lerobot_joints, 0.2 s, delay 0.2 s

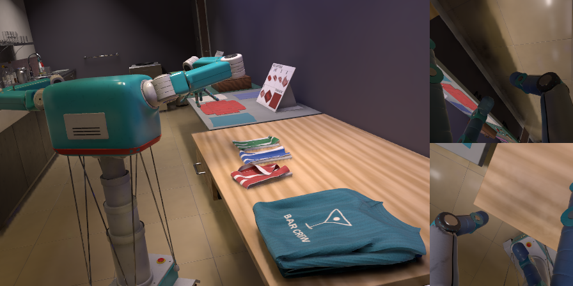R joints 83 70 -68 116 -99 78 58, 491 -245 995, 37 6 -93, -92 -13 -37, 43, tips 0 -28 123, 93 0 111, 0 28 123, -95 0 110. L joints -14 91 28 140 93 -63 12, 342 336 1002, 45 -33 -83, -67 49 -56, 30, tips 0 22 123, 92 0 112, 0 -22 123, -96 0 109. Torso joints 410. Base. Camera -1343 -964 1357, 90 33 -29, 31 -95 -11
{"right_j1.pos": 82.7, "right_j2.pos": 69.8, "right_j3.pos": -68.1, "right_j4.pos": 115.8, "right_j5.pos": -99.2, "right_j6.pos": 77.7, "right_j7.pos": 58.0, "right_grip.pos": 34, "right_thumb_x.pos": 0.0, "right_thumb_y.pos": -28.1, "right_thumb_z.pos": 123.3, "right_index_x.pos": 93.1, "right_index_y.pos": 0.0, "right_index_z.pos": 111.3, "right_middle_x.pos": 0.0, "right_middle_y.pos": 28.3, "right_middle_z.pos": 123.2, "right_ring_x.pos": -95.0, "right_ring_y.pos": 0.0, "right_ring_z.pos": 109.7, "left_j1.pos": -14.4, "left_j2.pos": 90.8, "left_j3.pos": 27.6, "left_j4.pos": 140.1, "left_j5.pos": 93.2, "left_j6.pos": -62.9, "left_j7.pos": 12.0, "left_grip.pos": 24, "left_thumb_x.pos": 0.0, "left_thumb_y.pos": 21.7, "left_thumb_z.pos": 123.3, "left_index_x.pos": 91.9, "left_index_y.pos": 0.0, "left_index_z.pos": 112.3, "left_middle_x.pos": 0.0, "left_middle_y.pos": -21.7, "left_middle_z.pos": 123.4, "left_ring_x.pos": -96.3, "left_ring_y.pos": 0.0, "left_ring_z.pos": 108.5, "t1.pos": 409.6, "forward.pos": 0.0, "left.pos": 0.0, "turn_left.pos": 0.0}

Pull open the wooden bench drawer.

{"right_j1.pos": 82.6, "right_j2.pos": 69.9, "right_j3.pos": -68.0, "right_j4.pos": 115.7, "right_j5.pos": -99.1, "right_j6.pos": 77.6, "right_j7.pos": 57.8, "right_grip.pos": 34, "right_thumb_x.pos": 0.0, "right_thumb_y.pos": -27.5, "right_thumb_z.pos": 123.3, "right_index_x.pos": 96.4, "right_index_y.pos": 0.0, "right_index_z.pos": 108.1, "right_middle_x.pos": 0.0, "right_middle_y.pos": 27.8, "right_middle_z.pos": 123.2, "right_ring_x.pos": -96.8, "right_ring_y.pos": 0.0, "right_ring_z.pos": 107.9, "left_j1.pos": -14.4, "left_j2.pos": 90.9, "left_j3.pos": 27.5, "left_j4.pos": 140.1, "left_j5.pos": 93.3, "left_j6.pos": -62.8, "left_j7.pos": 12.0, "left_grip.pos": 24, "left_thumb_x.pos": 0.0, "left_thumb_y.pos": 22.1, "left_thumb_z.pos": 122.9, "left_index_x.pos": 95.8, "left_index_y.pos": 0.0, "left_index_z.pos": 108.4, "left_middle_x.pos": 0.0, "left_middle_y.pos": -21.5, "left_middle_z.pos": 123.3, "left_ring_x.pos": -95.6, "left_ring_y.pos": 0.0, "left_ring_z.pos": 109.1, "t1.pos": 409.5, "forward.pos": -23.9, "left.pos": -0.4, "turn_left.pos": 1.5}
